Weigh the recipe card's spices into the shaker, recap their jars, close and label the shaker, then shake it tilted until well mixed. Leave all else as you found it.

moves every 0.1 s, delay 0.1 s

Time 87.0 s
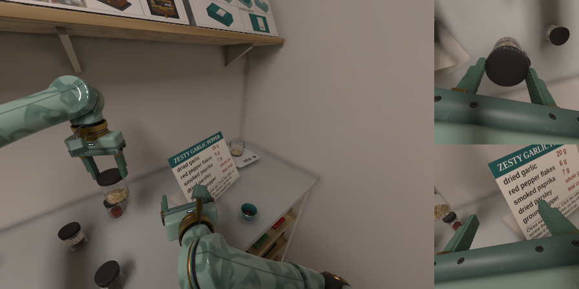C528 R480582335466523591594500535095e562605283 L427572339501600500401501483063e390534278

L469507496500481501500
L469508496500481500500
L469508496500481500500
L469508495500481500500
L469508495500481501500
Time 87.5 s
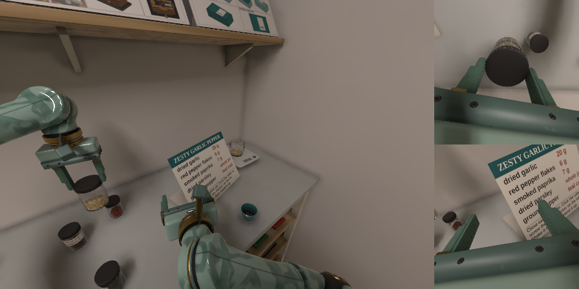C528 R480582335466523591594500535095e562605283 L411577338501600500413501450063e383536271

L469508495500481501500
L469508496500481500500
L469508495500481500500
L469508495500481500500
L469508495500481501500
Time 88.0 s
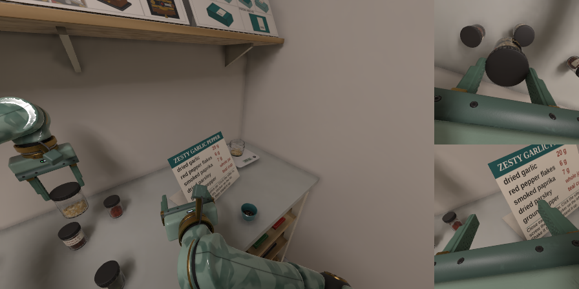C528 R480582335466523591594500535095e562605283 L396582336501600500433501426063e380537266

L469508496500481501500
L469508496500481500500
L469508495500481500500
L470508495500481501500
L470508495500481501500
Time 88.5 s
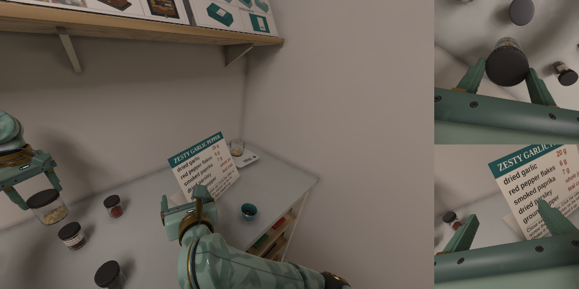C528 R480582335466523591594500535095e562605283 L378587335500600500467500406063e377540262

L470509495500481501500
L472510496500481500500
L473510496500481500500
L473511496500481501500
L475512496500481501500
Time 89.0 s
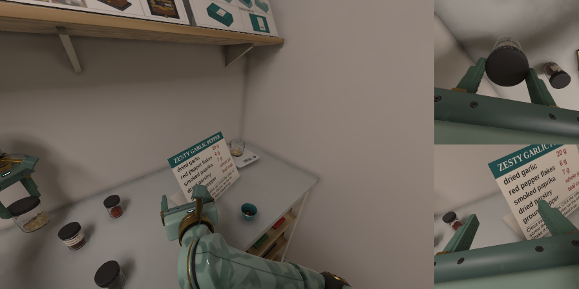C528 R480582335466523591594500535095e562605283 L363592333501600500498500400063e376541262

L478514496500481501500
L482516497501482501500e501503502
L486518497501484501500e501504502
L492517498500489500500e502505503
L498515499500495500531
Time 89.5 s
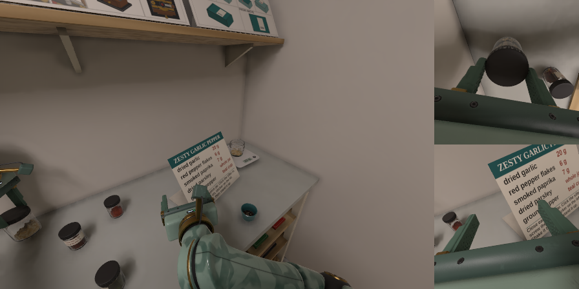C528 R480583335466523591594500535095e562605283 L353603332500600500531500405063e378545264

L501509500
hold
hold
hold
hold
L500488500500500500483
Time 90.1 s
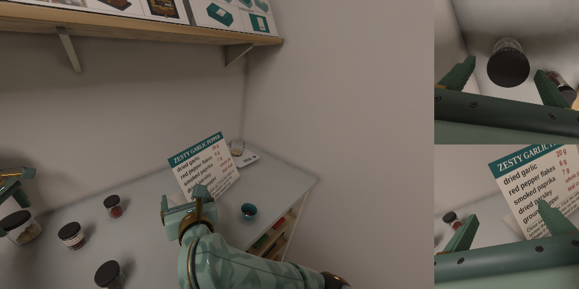C528 R480582335466523591594500535095e562605283 L353605332500600500532500405094e377545264

L500478499500501500500
L500476494500506500500
L501481487500512500500
L501485480500516500500
L501489474500517499500
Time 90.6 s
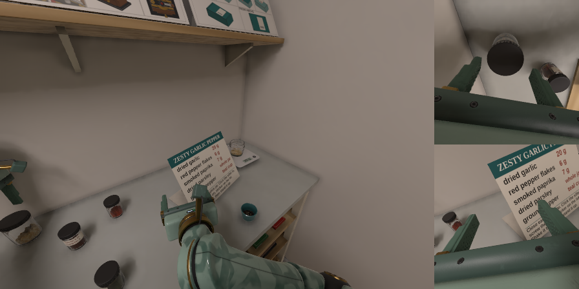C528 R480582335466523591594500535095e562605283 L353596330500600500524500403077e375542260

L501493469499517499500
L501496467499517500500
L501498465500518500500
L501499463500518499500
L502500462499517499500
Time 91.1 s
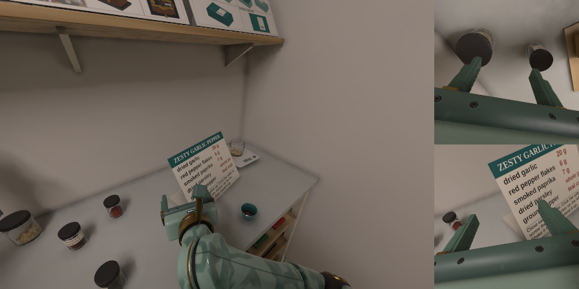C528 R480582335466523591594500535095e562605283 L354593314499600501492500400077e368542242

L502501462499517499500
L501501466499515500500
L501501471499513500500
L501501483499508499500
hold
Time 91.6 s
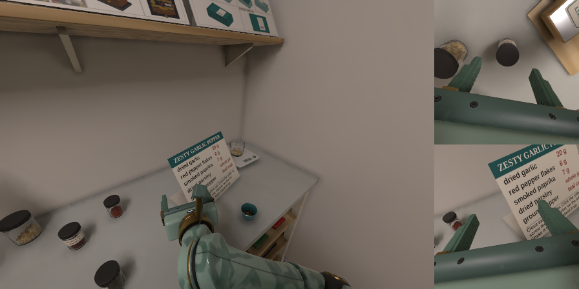C528 R480582335466523591594500535095e562605283 L354593296499600500464500407077e365544224

hold
hold
L499507504
L497515508
L497523509
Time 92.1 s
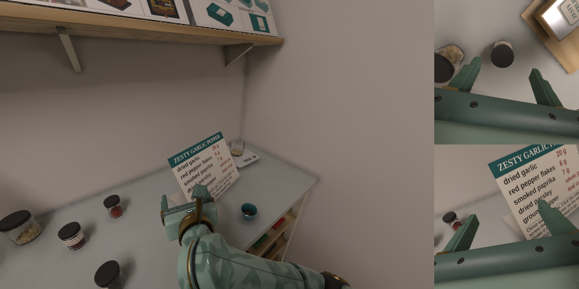C528 R480582335466523591594500535095e562605283 L354596296500600500462500408077e365544225

L498527507
L499525503
L500519500
L500510499
hold
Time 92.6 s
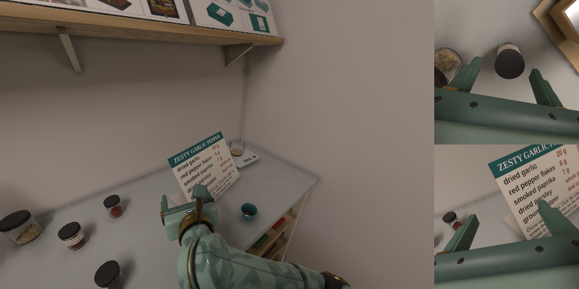C528 R480582335466523591594500535095e562605283 L353607298501600499462500408077e365545227

hold
L500499500500500500460
L500499500500500500460
L501500500500500500460
L501500500501500500460
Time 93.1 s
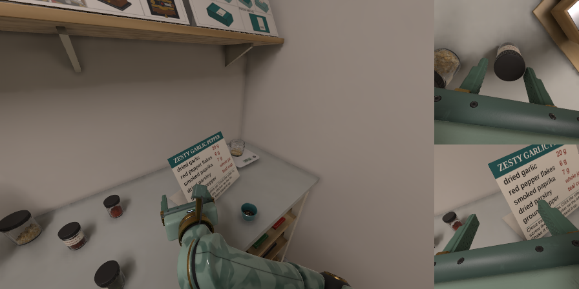C528 R480582335466523591594500535095e562605283 L353608298501600500462500408046e365546227

L501500500501500500490
L500500500500500500490
L500500500500500500490
hold
hold
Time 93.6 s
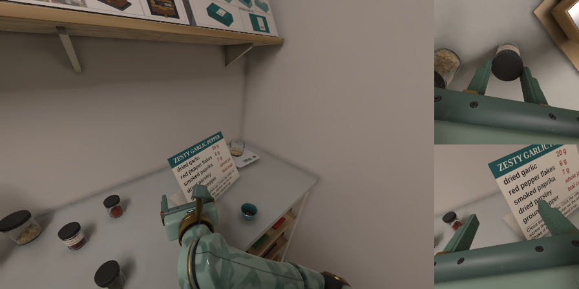C528 R480582335466523591594500535095e562605283 L353608298500600500462500408046e365546227

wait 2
R502500502499499500482 L500485500500502500500
R504501505499498500500 L500470500500505500500
L501456500500510500500
L502448500500515500500
L503446501499518500500
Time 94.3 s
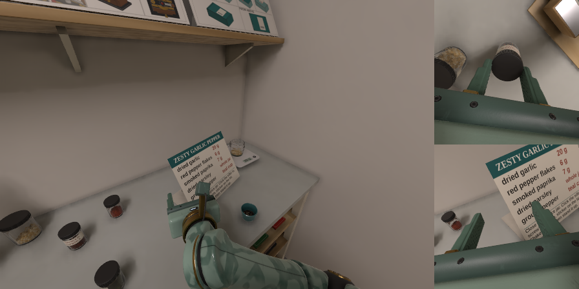C528 R481583336464524590593500537077e564605283 L353597298500600500455501411046e365544226

L505449502499519500500e500490510
L511452505499520500500e501488512
L517457506500520500500e501488513
L523465509500519499500e502490515
Re500500501 L528471512500520499500e503489516
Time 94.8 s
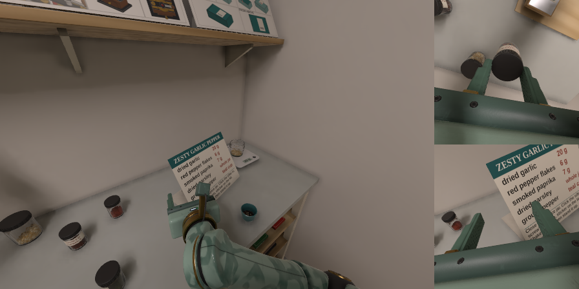C528 R481583337464523590593500537077e564605283 L357572300500600500427500432046e365540231

L535478515499520500500
L541484516500519500500
L547490518500519500500
L550494519500519499500e508489521
L552498520500519499500
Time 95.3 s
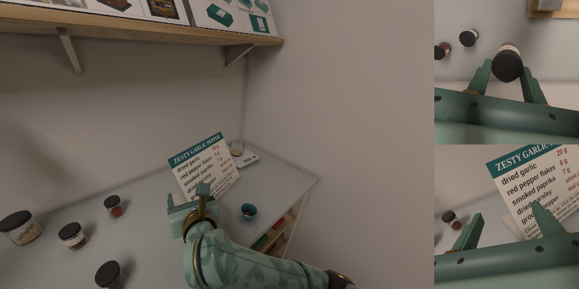C528 R481583337464524590593500537077e564605284 L376562307499600500408500461046e368535240

L552499520500518499500
L553500520500518500500
L553499521501518500500
L553499520501518499500
L552499520500518499500
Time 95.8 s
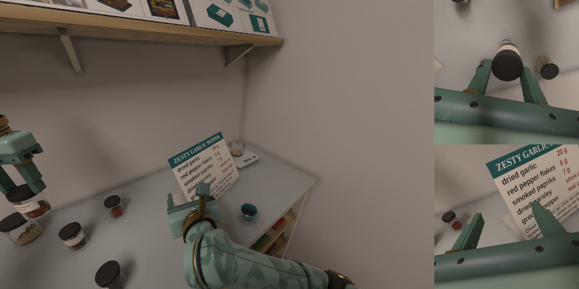C528 R481583337464524590593500537077e564605284 L404561317499600500400499495046e374531256

L552499520500518499500
L552499520500518499500
L552500520501519500500
L552500520501519500500
L552499520500518499500
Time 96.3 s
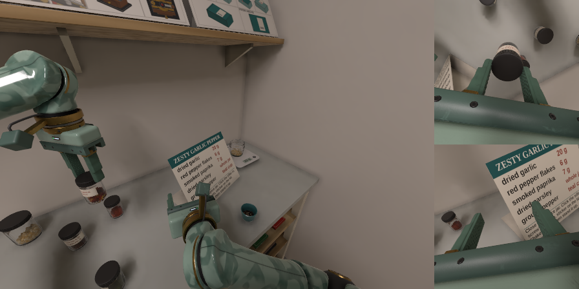C528 R481583336464524590593500537077e564605284 L434561328499600500405499532046e391529277

L553499520500518499500
L553500520501518500500
L552500519501518500500
L551499519501518500500
L551499519500518499500
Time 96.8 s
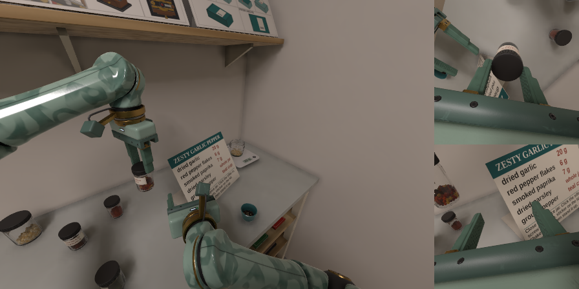C528 R481583337464524590593500537077e564605284 L459561337499600500419500558046e409529290

L545500517500516499500
L535500513501512500500
L520500508501507500500
hold
hold
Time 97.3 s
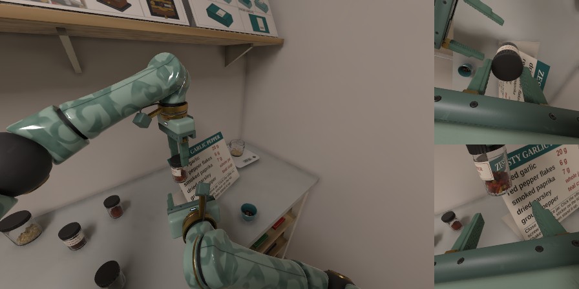C528 R481583336464524590593500537077e564605283 L480561344500600499436500577046e430531297

hold
hold
hold
R500500500
R500501500
hold
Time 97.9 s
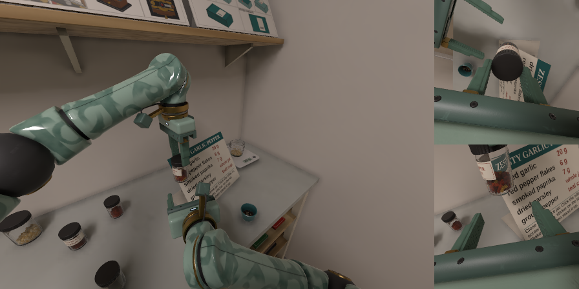C528 R481583337464524590593500537077e564605284 L480561345500600500436500577046e430531297

hold
hold
B501499500
B503494502
B506488504
B510481505
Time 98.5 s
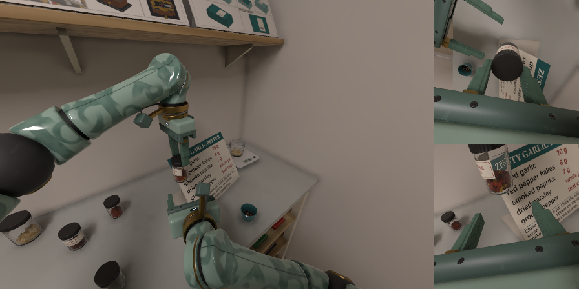C528 R481583337464524590593500537077e565605284 L480561345500600500436500577046e431531297

B514475507
B517469509
B519464510
B522460511
B524457512
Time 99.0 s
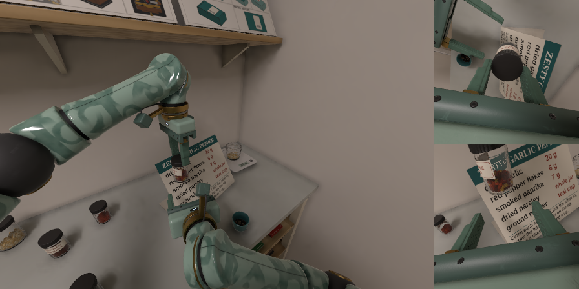C528 R481583337464524590593500537077e566605285 L480561345500600500436500577046e432531298

B525455513
B525454513
B525453513
L501499499 B525454513
B525456513
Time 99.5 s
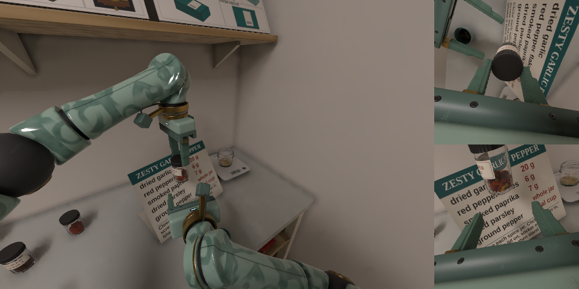C528 R481583337464524590593500537077e564605283 L480561345500600500436500577046e430531297

B522459512
B520463510
B518467509
B515473507
B512478506
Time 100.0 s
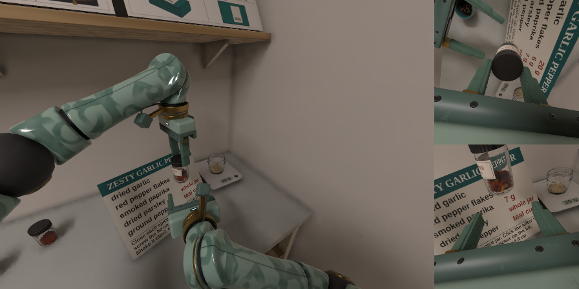C528 R481583337464524590593500537077e564605283 L480561345500600500436500577046e430531297

B508485504
B504492503
hold
hold
hold
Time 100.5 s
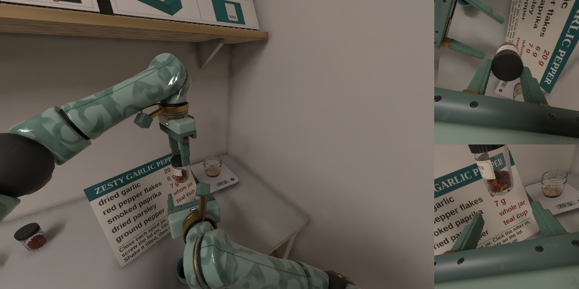C528 R481583337464524590593500537077e564605283 L480561345500600500436500577046e430531297

hold
hold
hold
L503507497500505500500
L506516496500511500500
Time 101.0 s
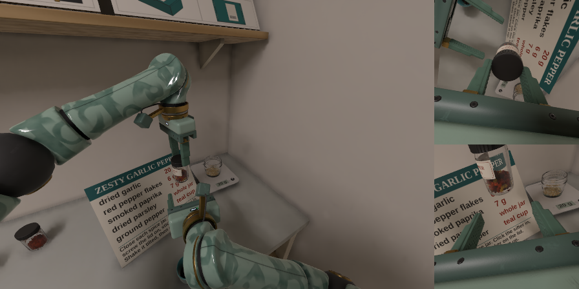C528 R481583337464524590593500537077e564605283 L480561345500600500436500577046e430531297

L505521496500512500500
L502521498500512500500
L500520499500512500500
L500519499500511500500
L501512499
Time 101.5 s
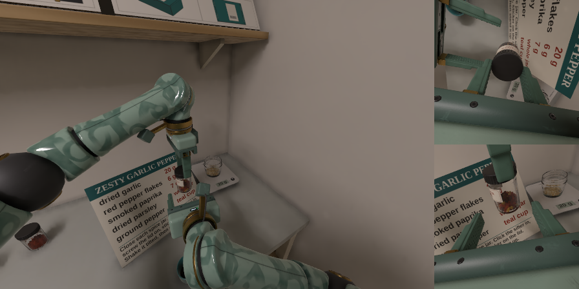C528 R481583337464524590593500537077e564605283 L481571344500600500453500588046e430540298

L500504499500502500500
hold
hold
hold
R497503511
R493506523
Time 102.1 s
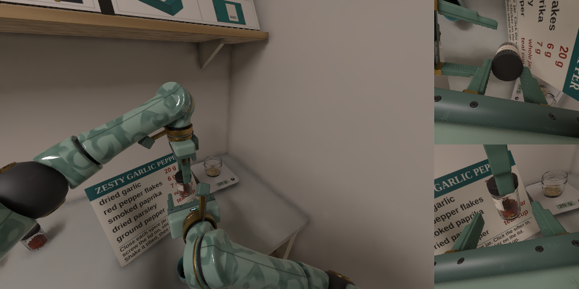C528 R481584337464524590593500537077e564605284 L481575344500600500458500591046e429544298

R491507529
R491506527
R495503516
hold
hold
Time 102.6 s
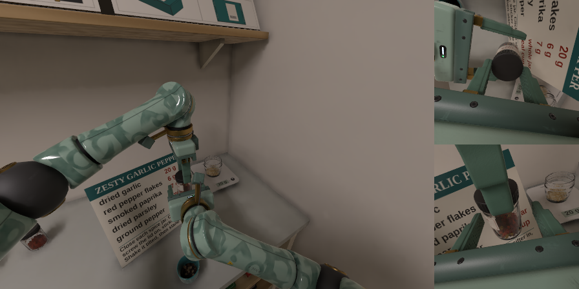C528 R477587349464524590593500537077e562603286 L481575344500600500458500591046e429544298

R500499499500500500460
R499500500500500500460
R499500500500500500460
R501499500500500500460
R501499500500500500490
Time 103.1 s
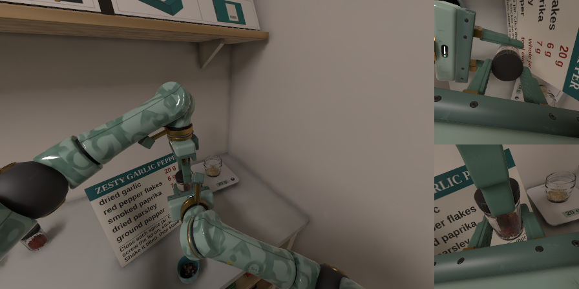C528 R477587349464524590593500537042e562603286 L481575344500600500458500591046e429544298

R501499500500501500490
R501499500500501500490
R500499500500500500500
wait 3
L500499499500492501500
R500499499 L500499499500482501500
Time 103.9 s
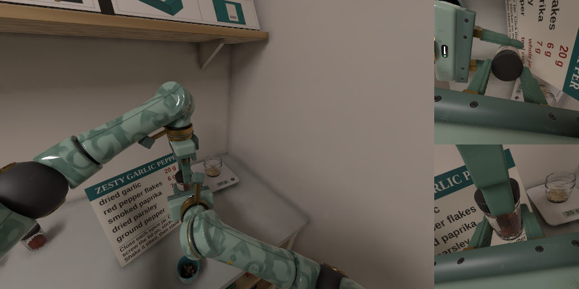C528 R477587349464524590593500537042e562603286 L481575344500600500458500591046e429544298

L500499499500471500500
L500499499500461500500
R500500500 L500499499500452500500
L501499499500447501500
L502498498500444501500
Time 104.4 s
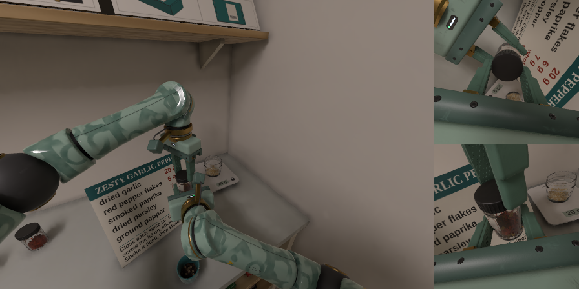C528 R477587349464523590593501537042e562603285 L481575344501600501411501546046e427537297

L502498498499444500500
L502498498499444500500
L502498498499444500500
L503498497499445500500
L504498497498445499500
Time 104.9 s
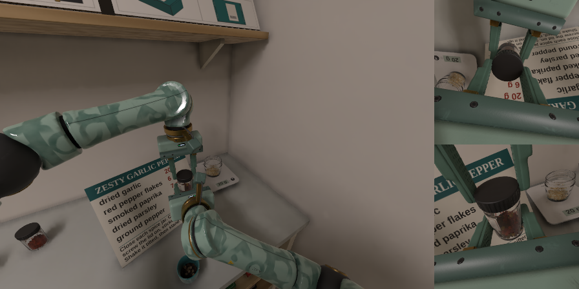C528 R478587349464524590593503536042e562603285 L481575344500600502410501456046e426529296

L504497497498445499500
L504497498498445499500
L505497498498445498500
L505497498498444498500e509481495
L505497498499445498500e511479495
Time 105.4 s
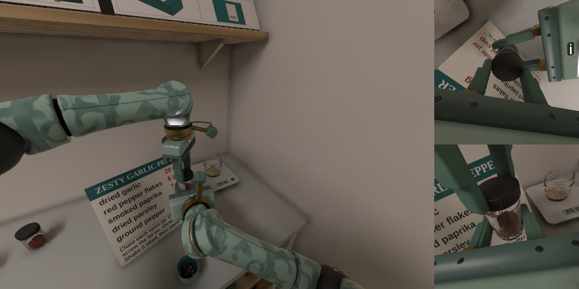C528 R478587349465525590593503536042e562603286 L480575344499600502490502400046e427520294

L506497498499445498500
L505497498499444498500e508491498
L505497499500443498500e503499500
L505497499500444497500e501501501
L504497499500444497500e500499499
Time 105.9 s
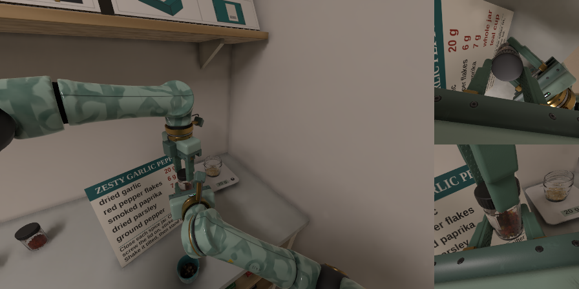C528 R478587350465524590593501536042e562603286 L480575344497600501586503448046e431513292

L504497499501444497500e499500500
L504497500501448497500e497502500
L504497501501467497500
L503498501501488497500
hold
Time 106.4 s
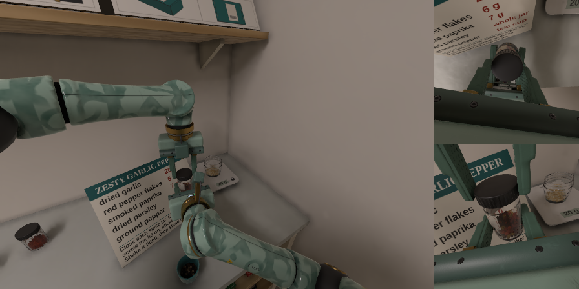C528 R478586350465524591593499536042e562603286 L481574343497600499597503526046e432513292

hold
L503497500501484497500e498501501
L503497501501468497500e497500499
L503497501502468497500e495502500
L503496500502476498500
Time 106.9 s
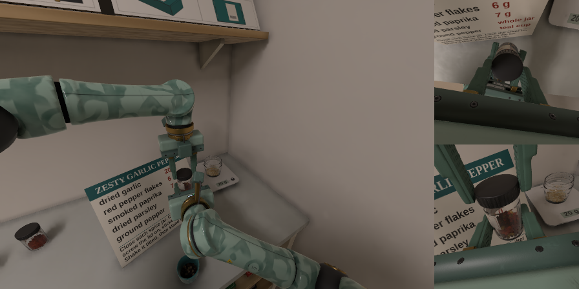C528 R478587350465524591593500536042e562603286 L481574344499600499585502553046e431513292

L501489499501488499500
L500480499
L494472495500504500500
R500499501501500500500 L486468489500508500500
R504499508506500499500 L479468484500512500500
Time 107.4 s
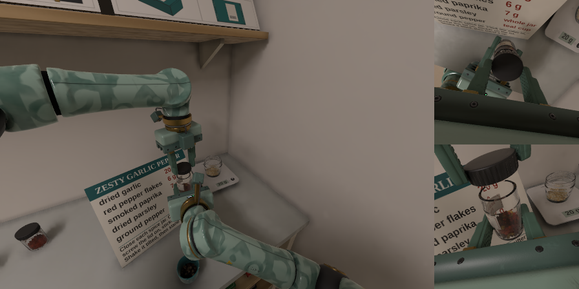C528 R477587349464524590593500537042e562603286 L480567343500600500577500564046e430510290

R509499518511499497500 L475470481499514500500
R514500527515498495500e521496504 L477475483499513501500
R518499533517498493500e522493506 L482481486499510501500
R521501538515498490500e521490509 L491490492499506500500
R523502543513498487500e519485513 L496496497
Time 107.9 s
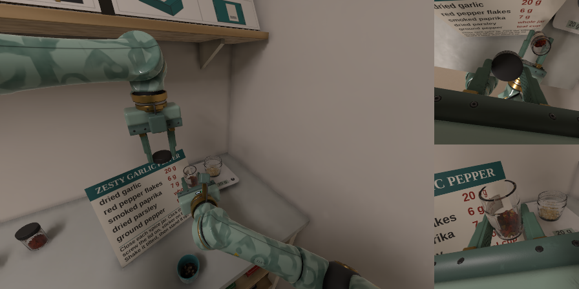C528 R484587362464506593592483536042e571600288 L469552335500600500589500546046e418503283

R524503545509499484500
R524502545507499482500
R523500543507499481500
R522499541506500482500
R521498540506500481500
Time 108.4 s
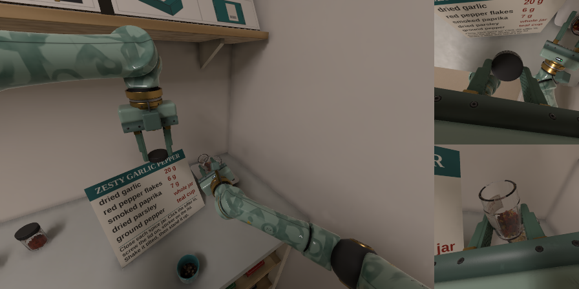C528 R495588383463502593582454534042e577592294 L468552335500600500589500545046e417503283

R520498539506499481500
R518498536506499481500
R517499534506499481500
R514499531506499482500
R513499528506499482500
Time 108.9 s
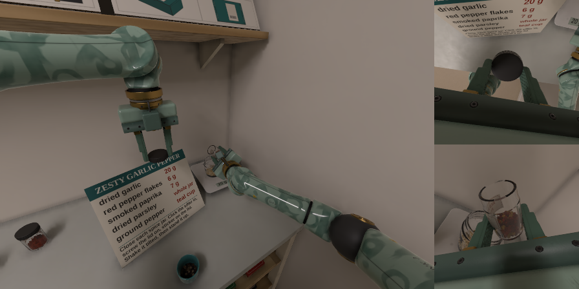C528 R505588403463505593561426528042e577581302 L468552335500600500589500545046e417503283

R511499525507499481500
R509499522507499481500
R506501517506499481500
R504502511506499482500
R502503507507499482500
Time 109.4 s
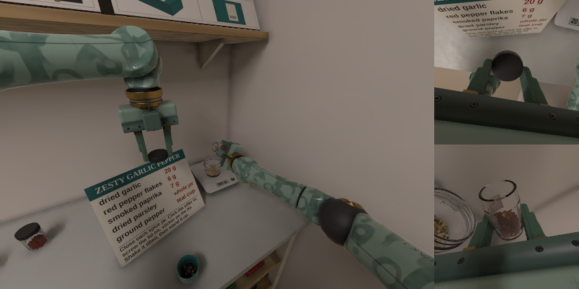C528 R510588416463506593532407519042e571574306 L468552335500600500589500545046e417503283

R500504503507499482500
R499503501506499485500
R499502500505499488500
R499502499503499493500
hold
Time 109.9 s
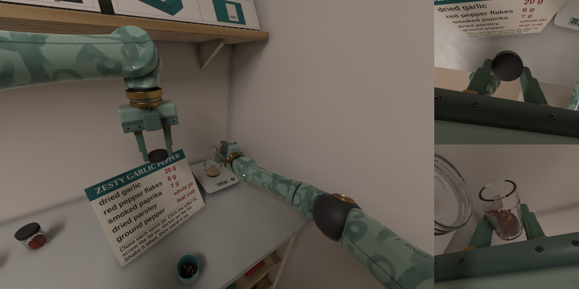C528 R511590419464507593503400508042e568572307 L468552335500600500589500545046e418503283

hold
hold
hold
hold
hold
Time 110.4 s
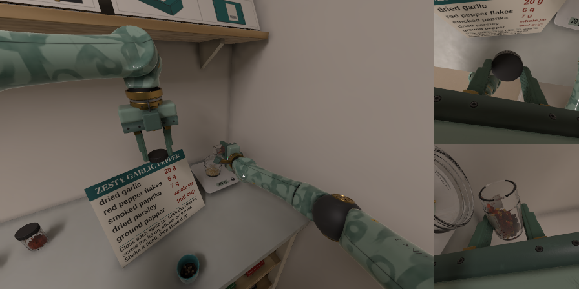C528 R510590418464507593501400508042e568572307 L468552335500600500589500545046e418503283

hold
hold
hold
hold
hold
